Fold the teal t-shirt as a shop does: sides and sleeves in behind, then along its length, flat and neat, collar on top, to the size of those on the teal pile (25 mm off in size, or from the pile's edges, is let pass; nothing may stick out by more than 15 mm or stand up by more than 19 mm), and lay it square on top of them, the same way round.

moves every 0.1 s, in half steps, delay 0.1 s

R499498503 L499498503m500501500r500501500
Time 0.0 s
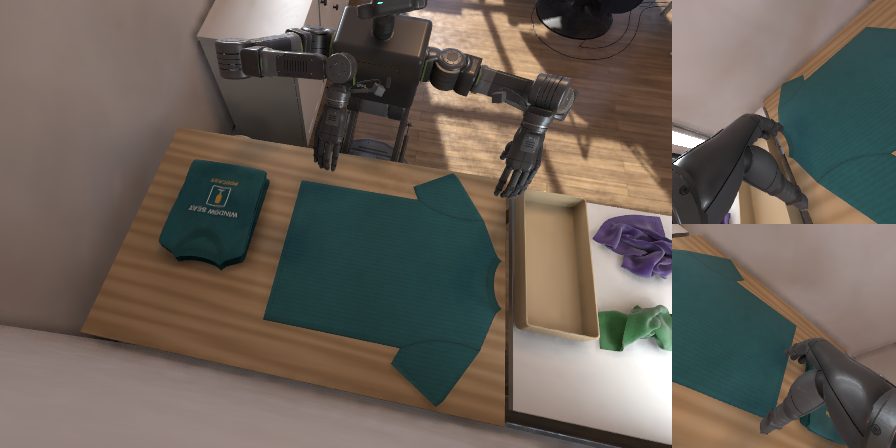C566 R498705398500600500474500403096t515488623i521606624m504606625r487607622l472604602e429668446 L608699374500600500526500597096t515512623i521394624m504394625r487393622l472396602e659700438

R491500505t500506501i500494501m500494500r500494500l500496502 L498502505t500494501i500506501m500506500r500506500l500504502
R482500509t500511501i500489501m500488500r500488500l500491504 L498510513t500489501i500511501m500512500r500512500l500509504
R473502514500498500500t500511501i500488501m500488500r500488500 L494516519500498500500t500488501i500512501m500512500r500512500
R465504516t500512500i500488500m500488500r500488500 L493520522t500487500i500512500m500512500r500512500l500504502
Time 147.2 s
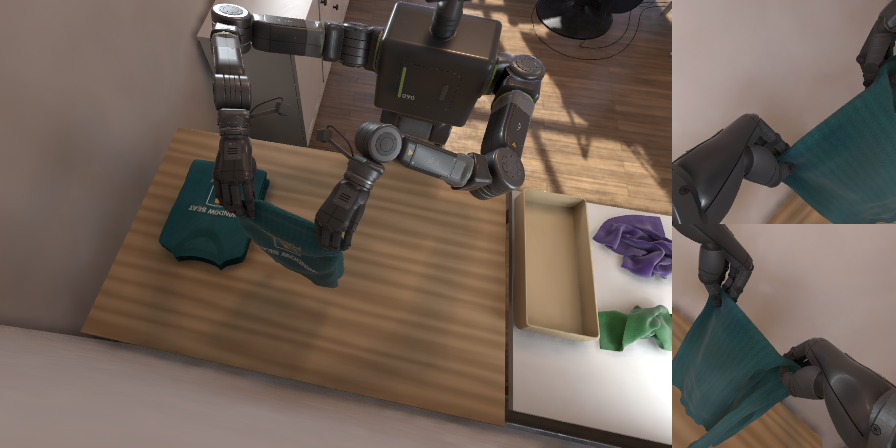C566 R452668337502593463503463407002t521562615i523581629m503577626r488576622l473578609e432650451 L493665314481593468547537580004t514469625i521449626m503450626r487452622l472452609e586664353

hold
hold
B500498500
B499493500
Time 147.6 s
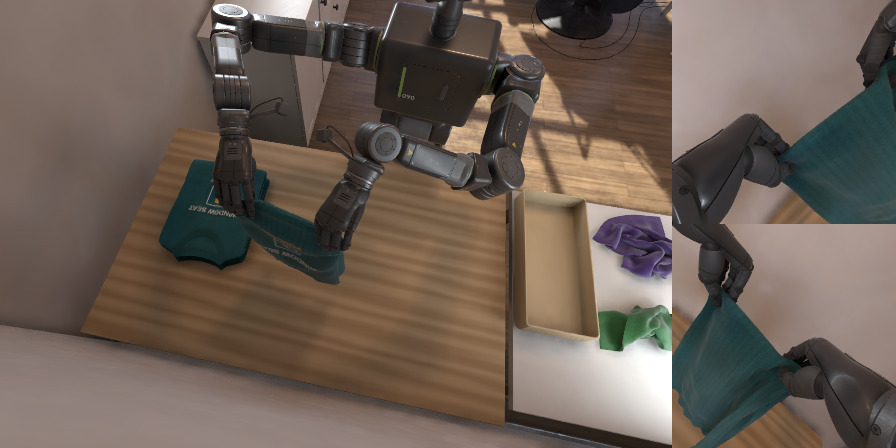C566 R452668337502593463503463407002t521562615i523581629m503577626r488576622l473578609e432650451 L493665314481593468547537580004t514469625i521449626m503450626r487452622l472452609e586664353

B498484501
B498476501
B497468501
B496461501
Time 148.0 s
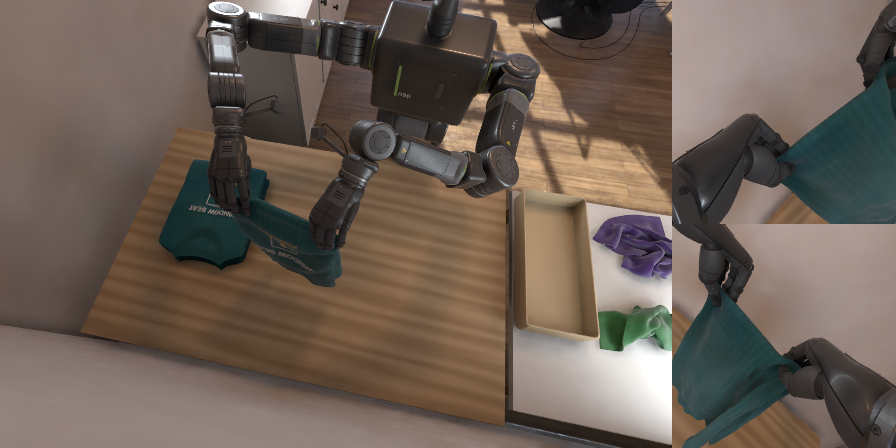C566 R447667339501593463503463407002t521562615i523581629m503577626r488576622l473578609e426650454 L489665315481593468547537580004t514469625i521449626m503450626r487452622l472452609e580664355

B495455502
B495450502
B495447501
B495444501
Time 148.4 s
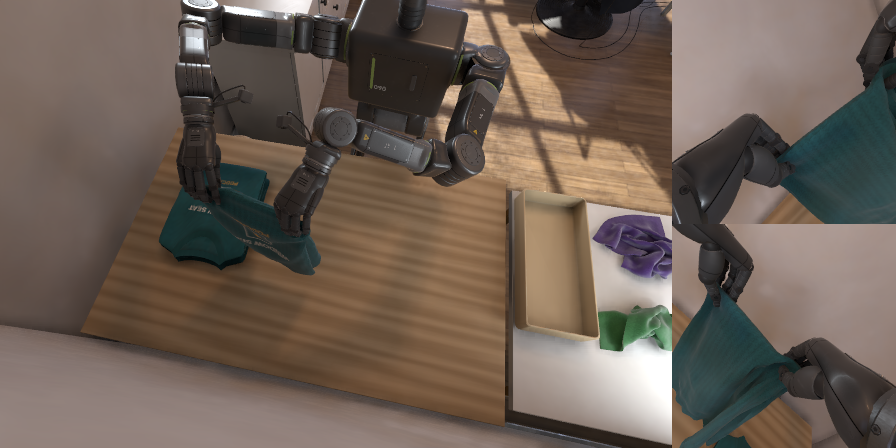C566 R427668347502593463504463407002t521562615i523581629m503577626r488576622l473578609e403650463 L468665324482593468547537580004t514469625i521449626m503450626r487452622l472452609e558664365

B495443502
B495444502
B494445502
B494447502
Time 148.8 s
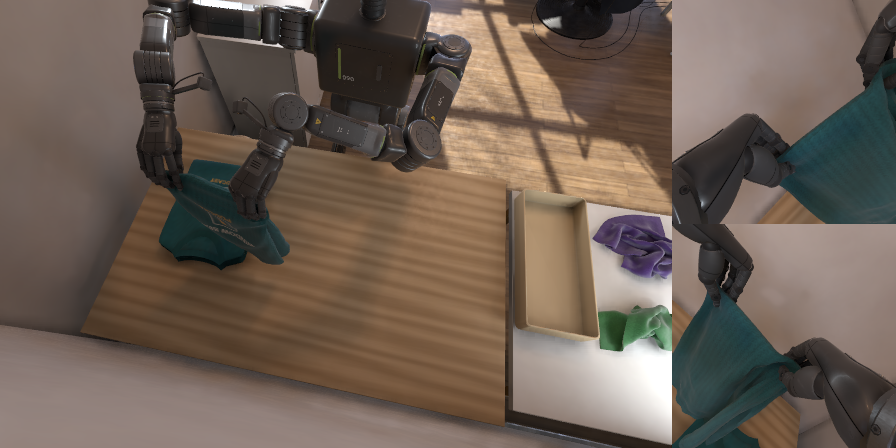C566 R406668355502593463504463407002t521562615i523581629m503577626r488576622l473578609e386650469 L448665332482593467547537580004t514469625i521449626m503450626r487452622l472452609e541664372

B495451502
B496455501
B497461501
B497468501
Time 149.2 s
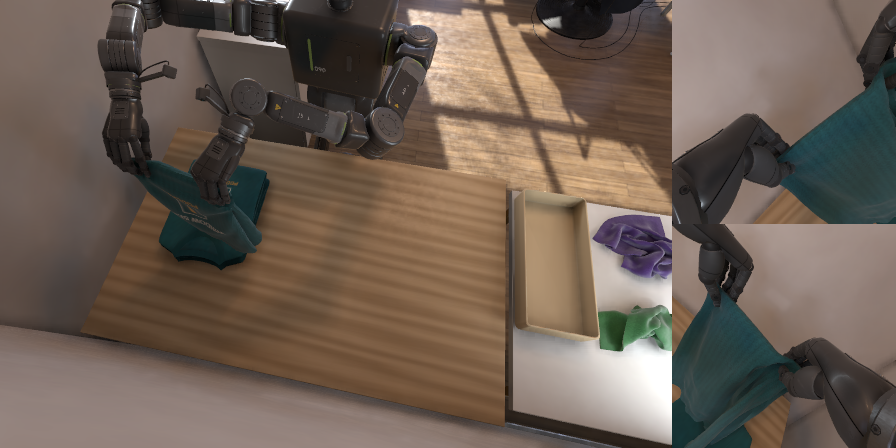C566 R387668363502593463504463407002t521562615i523581629m503577626r488576622l473578609e366650477 L429665340482593467546537580004t514469625i521449626m503450626r487452622l472452609e522664380

B497475501
B498483501
B499492501
hold
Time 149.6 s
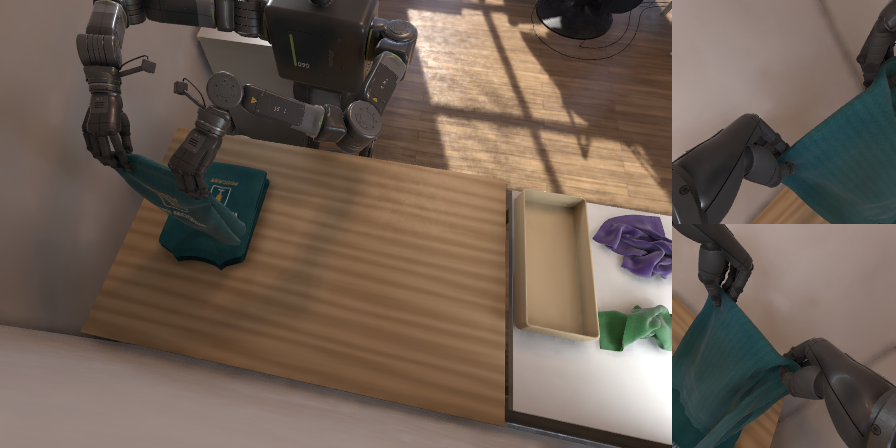C566 R376668367503593463505463407002t521562615i523581629m503577626r488576622l473578609e355650480 L418665344482593467546537581004t514469625i521449626m503450626r487452622l472452609e511664385

hold
hold
hold
hold
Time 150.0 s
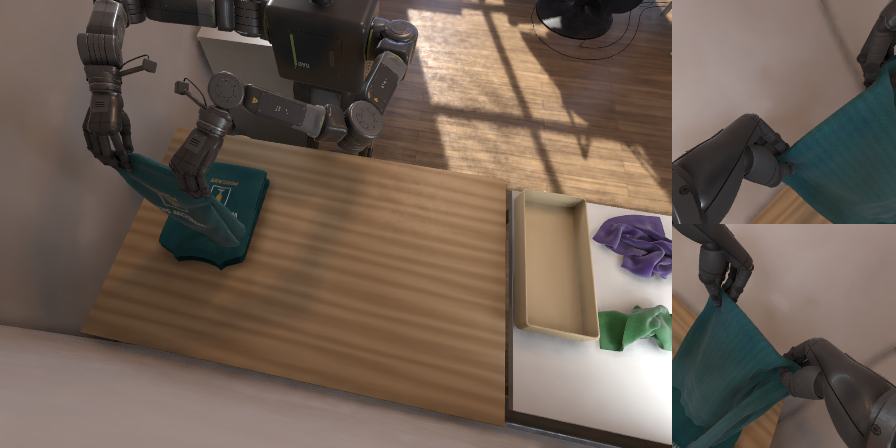C566 R378668367502593463505463407002t521562615i523581629m503577626r488576622l473578609e355650480 L420665344482593467546537581004t514469625i521449626m503450626r487452622l472452609e511664385

hold
hold
hold
hold
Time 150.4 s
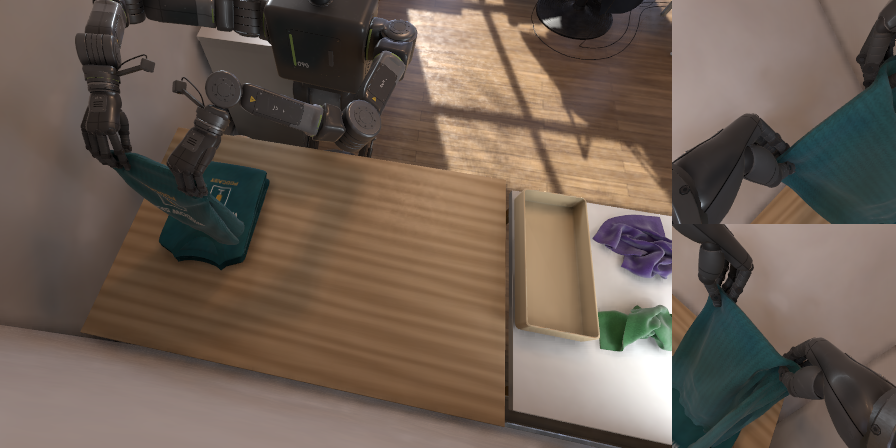C566 R376668367502593463505463407002t521562615i523581629m503577626r488576622l473578609e355650481 L418665344482593467546537581004t514469625i521449626m503450626r487452622l472452609e511664385

R504498503500500500500 L504498503500500500500
hold
hold
hold
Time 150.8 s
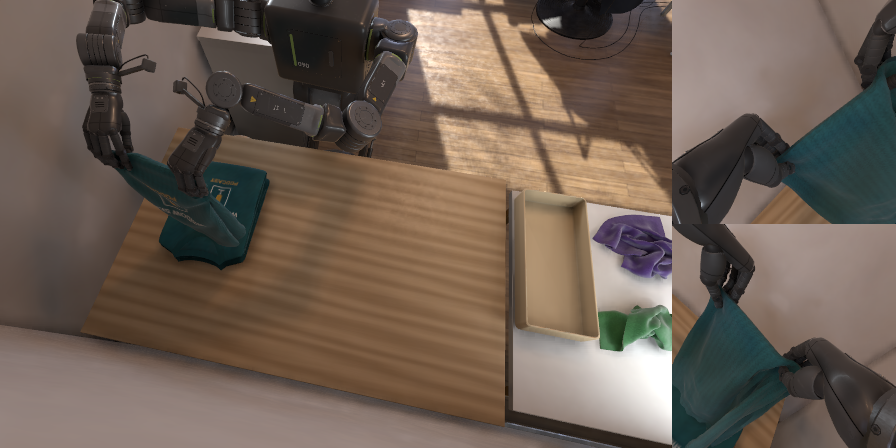C566 R377668367503593463505463407002t521562615i523581629m503577626r488576622l473578609e355650481 L418665344482593467546537581004t514469625i521449626m503450626r487452622l472452609e510664385

hold
R501496502
hold
L504496500
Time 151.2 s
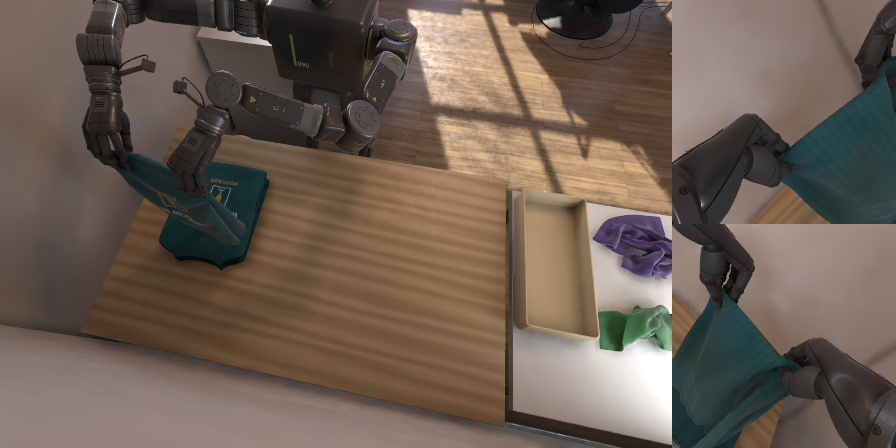C566 R377668367503593463505463407002t521562615i523581629m503577626r488576622l473578609e355650481 L418665344482593467546537581004t514469625i521449626m503450626r487452622l472452609e510664385

hold
hold
hold
hold
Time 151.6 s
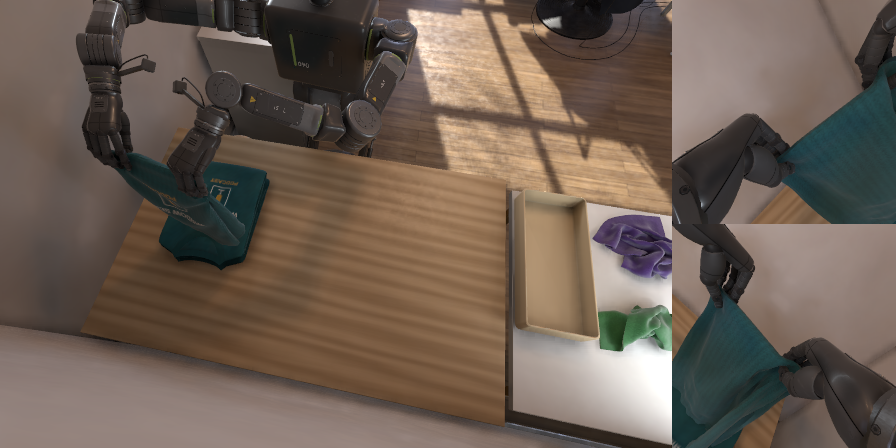C566 R377668367503593463505463407002t521562615i523581629m503577626r488576622l473578609e355650481 L418665344482593467546537581004t514469625i521449626m503450626r487452622l472452609e510664385

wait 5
B503499502
B513495507
B525490514
B531488518
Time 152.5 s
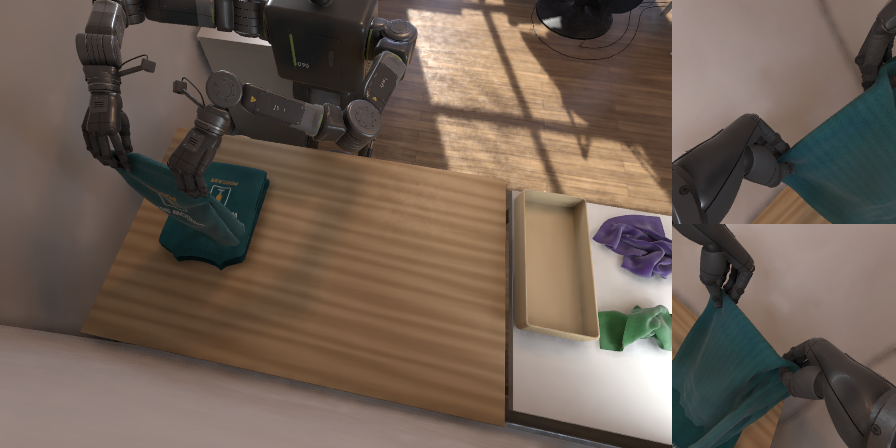C566 R377667366503593463506463407002t521562615i523581629m503577626r488576622l473578609e353650478 L419665343482593467545538581004t514469625i521449626m503450626r487452622l472452609e510664384

B526490515
B513494507
hold
hold
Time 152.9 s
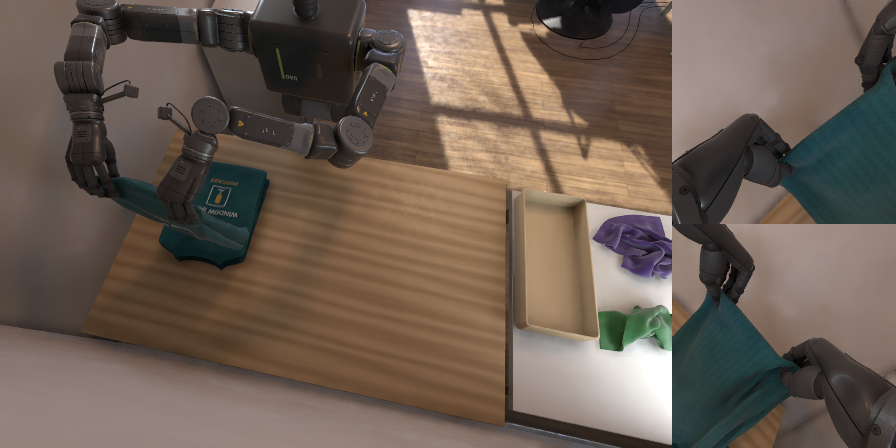C566 R373670348505593465509464407002t521562615i523581629m503577626r488576622l473578609e347650463 L415667327484593467542536583004t514469625i521449626m503450626r487452622l472452609e507664376

hold
hold
hold
hold
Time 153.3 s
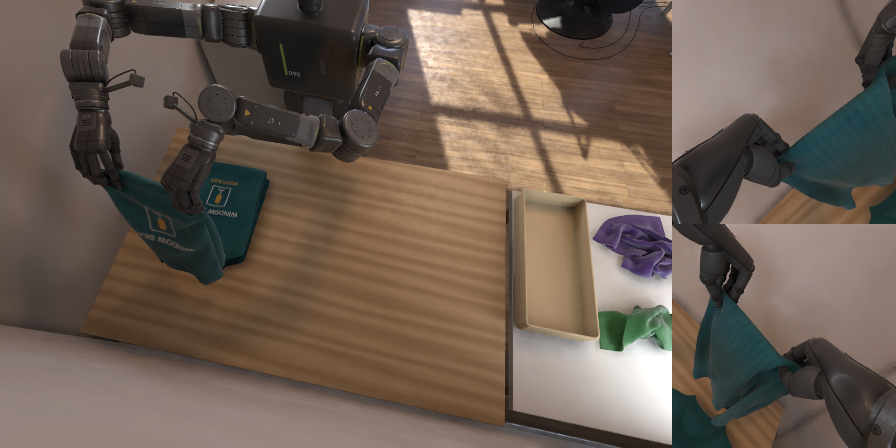C566 R376667353504593463509463408002t521562615i523581629m503577626r488576622l473578609e347650465 L418664333483593466542538582004t514469625i521449626m503450626r487452622l472452609e507664376

hold
hold
hold
R505496504 L505496504
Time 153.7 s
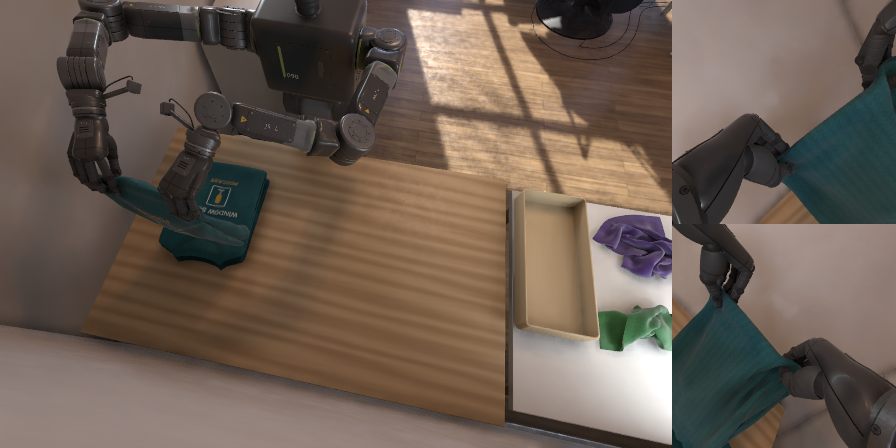C566 R375668351505593464509463407002t521562615i523581629m503577626r488576622l473578609e347650464 L417666331484593467542537583004t514469625i521449626m503450626r487452622l472452609e507664376

hold
hold
R500498500
hold
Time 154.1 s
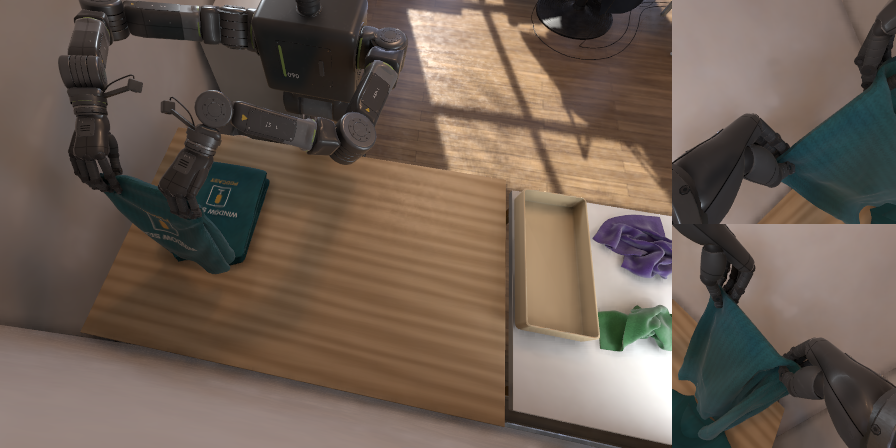C566 R375668352504593464509463407002t521562615i523581629m503577626r488576622l473578609e347650464 L417666331484593467542537583004t514469625i521449626m503450626r487452622l472452609e507664376

hold
hold
hold
hold
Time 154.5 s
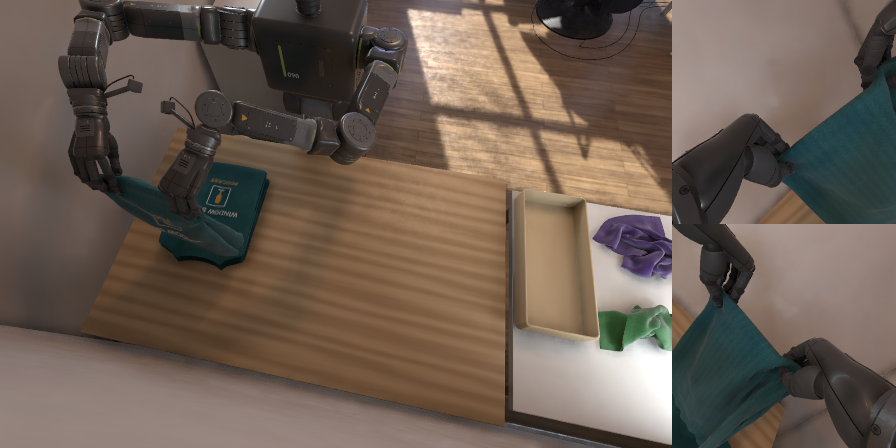C566 R375668352504593464509463407002t521562615i523581629m503577626r488576622l473578609e347650464 L417665331484593466542537583004t514469625i521449626m503450626r487452622l472452609e507664376

hold
hold
hold
hold
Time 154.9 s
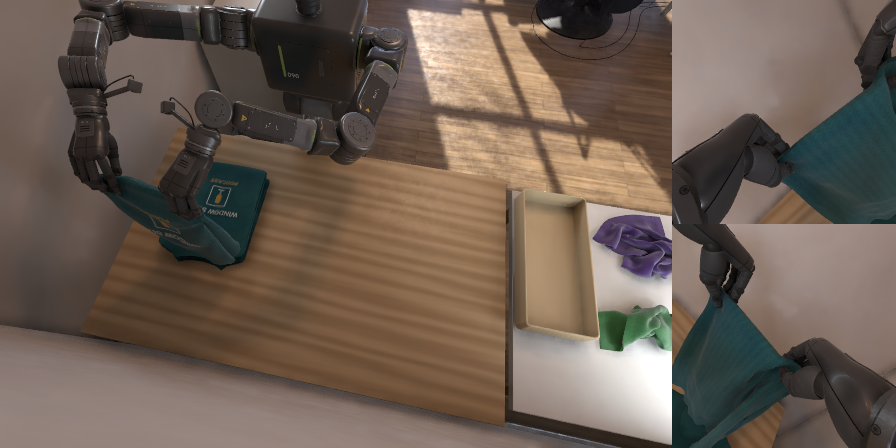C566 R375668351504593464509463407002t521562615i523581629m503577626r488576622l473578609e347650464 L417666331484593467542537583004t514469625i521449626m503450626r487452622l472452609e507664376

hold
hold
hold
hold
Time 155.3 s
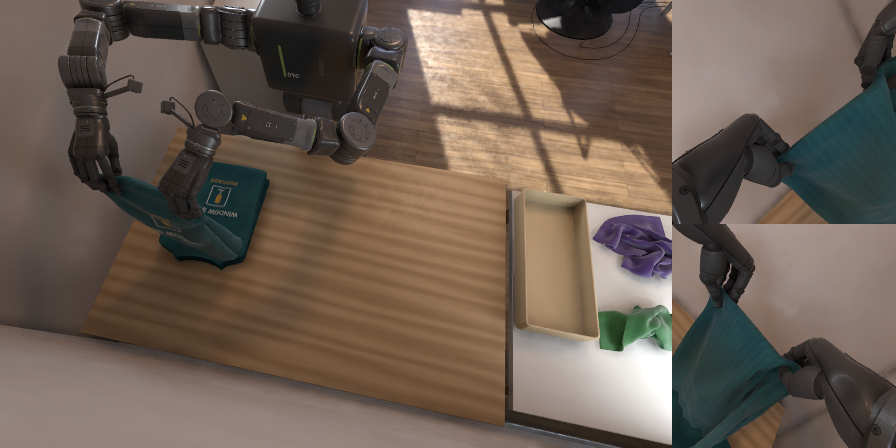C566 R375668352504593464509463407002t521562615i523581629m503577626r488576622l473578609e347650464 L417665331484593466542537583004t514469625i521449626m503450626r487452622l472452609e507664376

hold
hold
hold
hold
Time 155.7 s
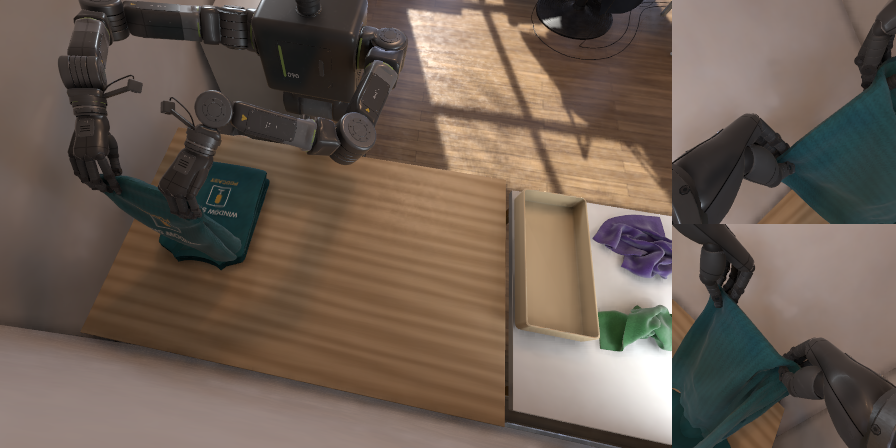C566 R375668351504593464509463407002t521562615i523581629m503577626r488576622l473578609e347650464 L417665331484593467542537583004t514469625i521449626m503450626r487452622l472452609e507664376

hold
hold
hold
hold
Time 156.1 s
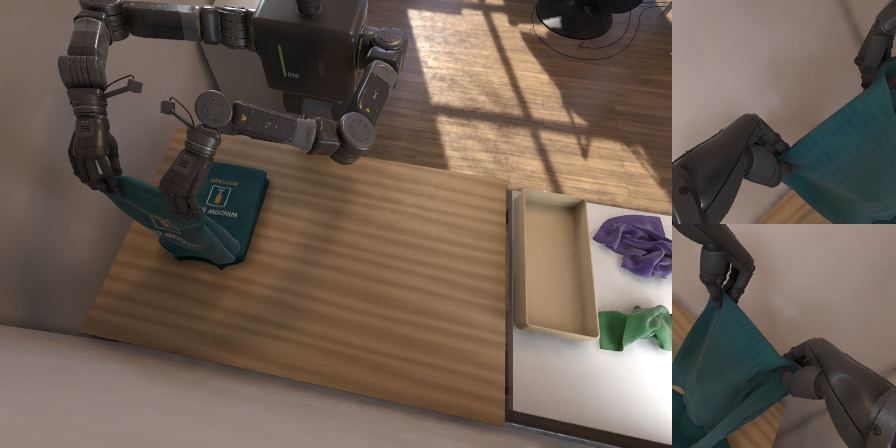C566 R375668351504593464509463407002t521562615i523581629m503577626r488576622l473578609e347650464 L417665331484593467542537583004t514469625i521449626m503450626r487452622l472452609e507664376

hold
hold
hold
hold
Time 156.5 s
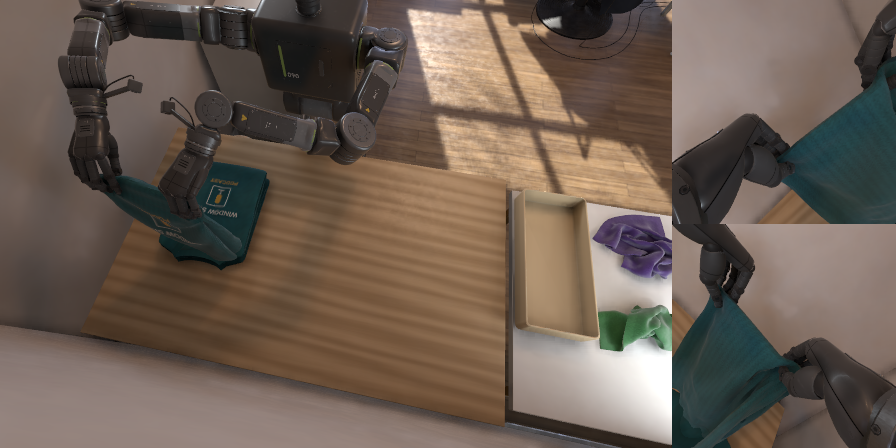C566 R375668351504593464509463407002t521562615i523581629m503577626r488576622l473578609e347650464 L417665331484593467542537583004t514469625i521449626m503450626r487452622l472452609e507664376

hold
hold
hold
hold
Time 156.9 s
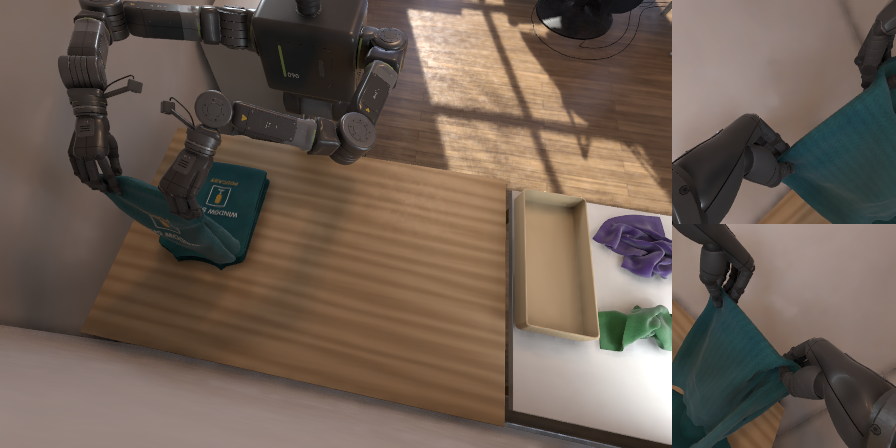C566 R375668351504593464509463407002t521562615i523581629m503577626r488576622l473578609e347650464 L417665331484593467542537583004t514469625i521449626m503450626r487452622l472452609e507664376

hold
hold
hold
R492494498503504501500 L492498498500502500500e493488504
R479492495508506502500 L480498492503504501500e488474507
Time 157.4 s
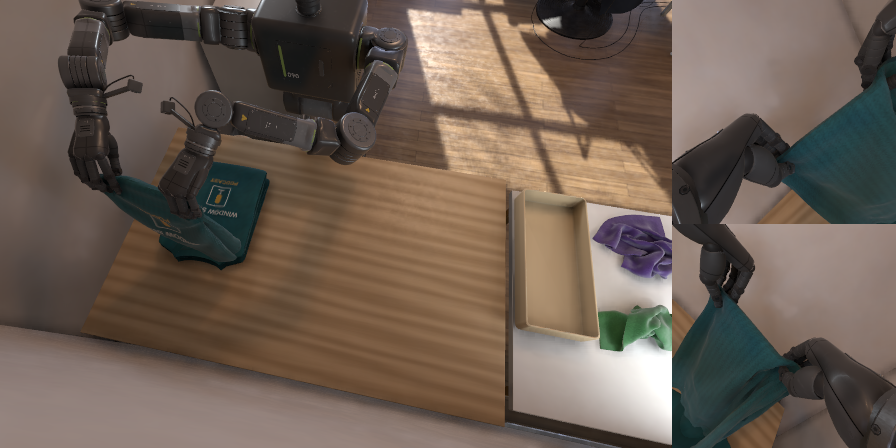C566 R375668351504593464509463407002t521562615i523581629m503577626r488576622l473578609e347650464 L417665331484593467542537583004t514469625i521449626m503450626r487452622l472452609e507664376

R474492493511508503500 L474498489503506501500e482472509
R470496491512510501500 L470500486500506500500e479470511
R468494490512510501500 L466498486500506500500e472468515
R466500491513510500500 L467502486502504499500
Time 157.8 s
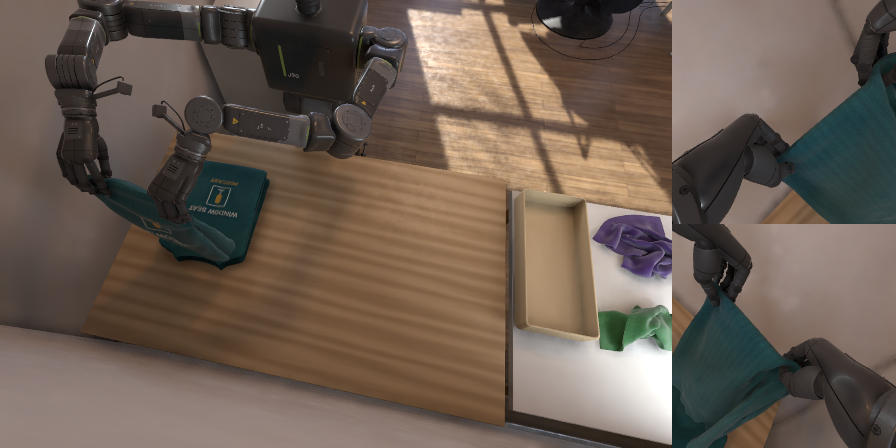C566 R369667350501595470504470405002t521562615i523581629m503577626r488576622l473578609e348648461 L411666329483593468546536581004t514469625i521449626m503450626r487452622l472452609e504658378

R465498489512510501500e507490487 L466500486501506502500e464474521
R465506489512510501500 L467508486501506502500e466476520
R468504487510508502500 L471504484500504500500e464480526
R473506487509506500500 L475508486e455486526
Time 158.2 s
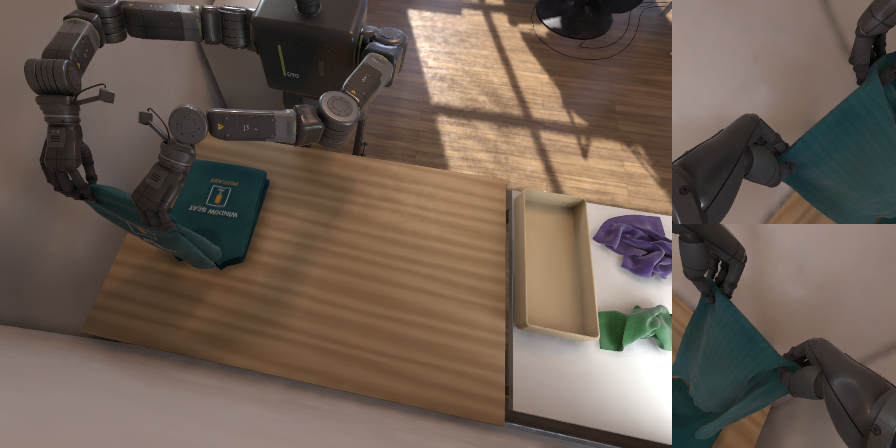C566 R360669347500598480497480402002t521562616i523581629m503577626r488576622l473578609e351646455 L402668325482594471549535580004t514469625i521449626m503450626r487452622l472452609e495653383

R477508490507504501500 L478510489500502500500e459492524
R480510492 L481510490e463498524
R483516493503502501500 L486516491e472500519
R487524493 L492524493
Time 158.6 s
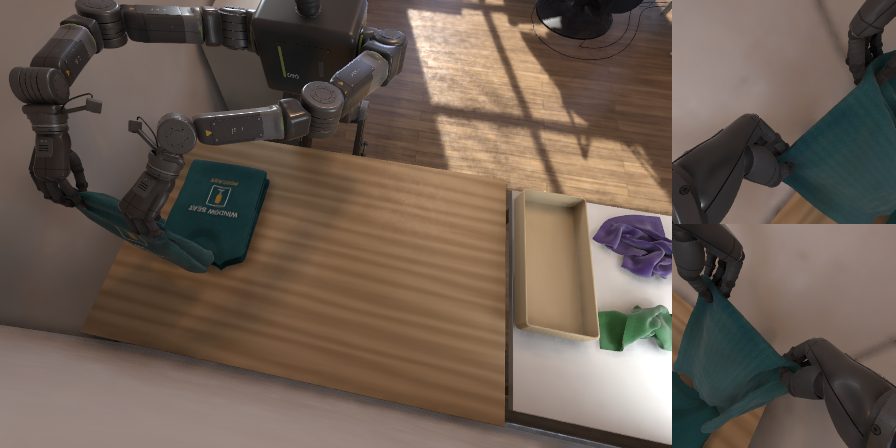C566 R355671345499599485495485401002t521562616i523581629m503577626r488576622l473578609e352646452 L397670322482594471551534579004t514469625i521449626m503450626r487452622l472452609e489652387

R490526494 L495528491
R493528495 L496530493
R494526497500500500500 L498528496
R497522499 L502522499
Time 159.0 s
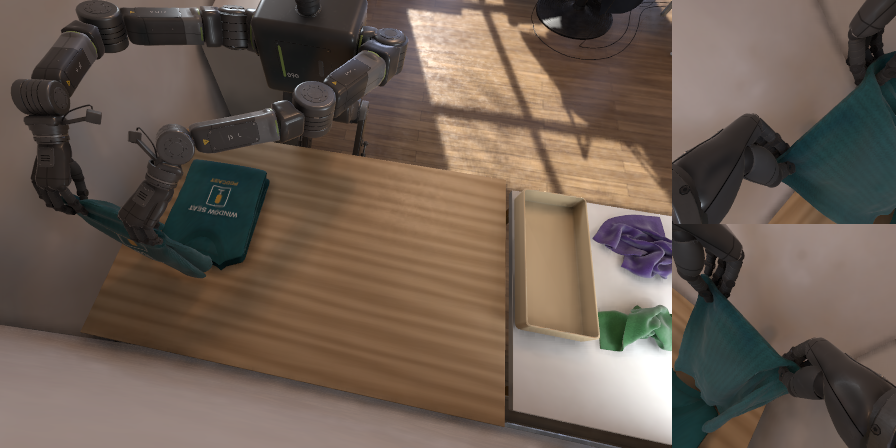C566 R352678343499599486494486401002t521562616i523581629m503577626r488576622l473578609e351649450 L394677321482594471551534579004t514469625i521449626m503450626r487452622l472452609e485655389

R504514500 L509516500
R510510502 L516510501500498500500
R516508501 L521510500
R519510501501498502500 L522510499
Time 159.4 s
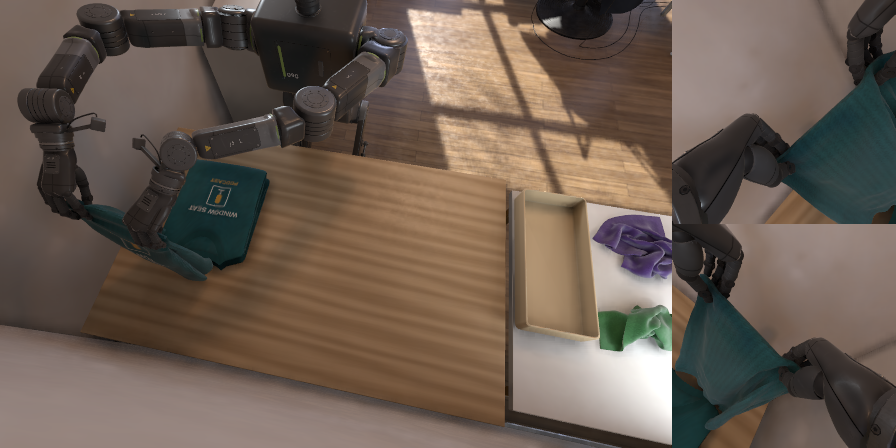C566 R353681342500599486494486401002t521562616i523581629m503577626r488576622l473578609e351649450 L394681320482594471550534579004t514469625i521449626m503450626r487452622l472452609e487656387

R519512501 L523512501502498499500
R521514500500498500500 L526512502
R523514501 L529512503502498499500
R524512503 L529512503
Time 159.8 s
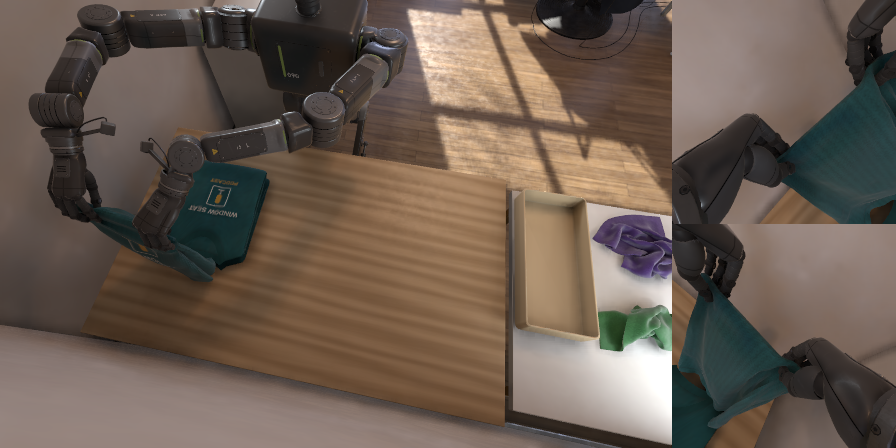C566 R356684342499599486496486401002t521562616i523581629m503577626r488576622l473578609e351650450 L398684320483594472550533580004t514469625i521449626m503450626r487452622l472452609e492658384

R527510504498498501500 L530512505502498499500
R525510505 L531512504
R526510507500498500500 L531510506
R526508507500498500500 L529508507502498499500
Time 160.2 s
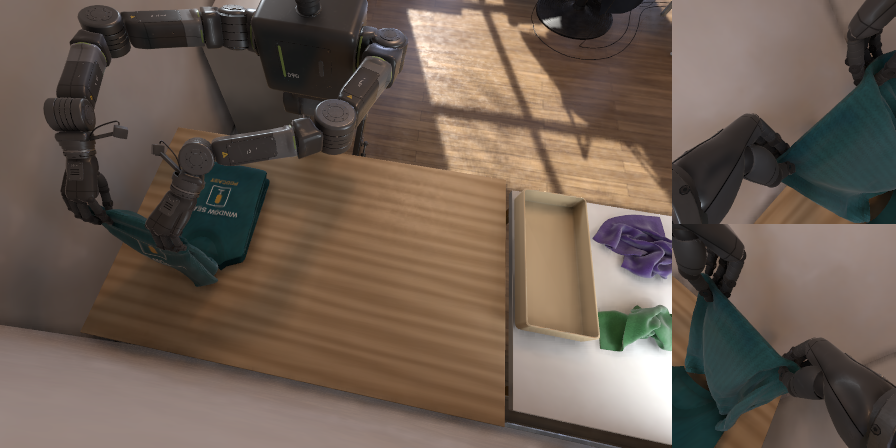C566 R361688342499599486497486401002t521562616i523581629m503577626r488576622l473578609e351651450 L403687321483595472549532581004t514469625i521449626m503450626r487452622l472452609e499659380

R523506506500498500500 L528506506
R522504507500498500500 L525506505
R519502506 L523504506500498500500e521498493
R516502505500498500500e501496502 L521500505e516496496
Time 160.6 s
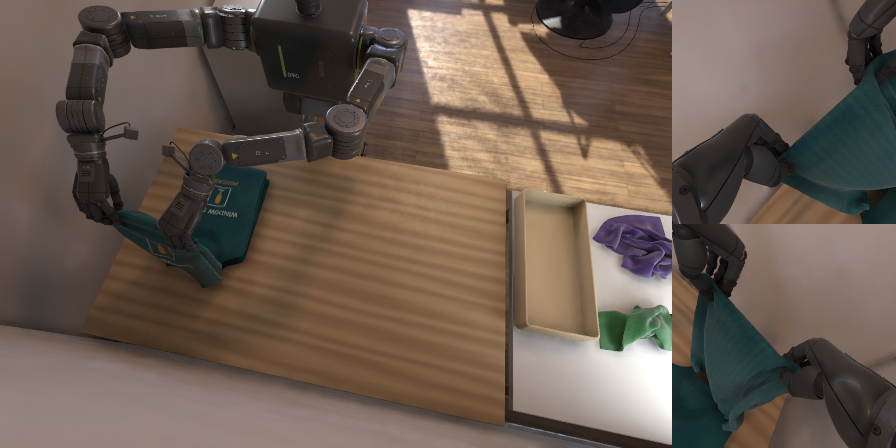C566 R366690343499599486499486401002t521562616i523581629m503577626r488576622l473578609e351651450 L408689322484595473549532581004t514469625i521449626m503450626r487452622l472452609e504660378

L514498504e508498498
Le503498501
R502498504
hold
